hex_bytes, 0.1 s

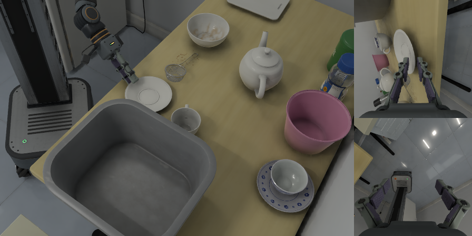R -648 637 425, 0 100 0, -98 0 -19, 106. L -103 910 802, 61 58 -54, -44 81 39, 21. Camera 940, 4 81 58, 100 -5 0

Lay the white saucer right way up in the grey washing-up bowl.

8057FF8028008008000018007F780E800800800CD6
